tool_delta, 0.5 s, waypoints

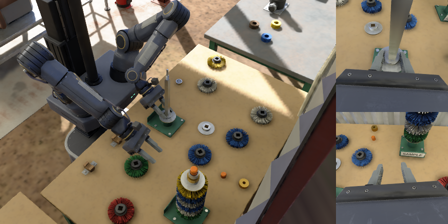R -46 1036 648, 72 60 -34, -42 0 -91, 44. L -4 1101 906, 65 58 -49, -60 0 -80, 37. Base. Camera 1894, 0 77 64, 100 0 0

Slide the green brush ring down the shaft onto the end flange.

R500500500500500500500 L499500500500500500518 B500500500
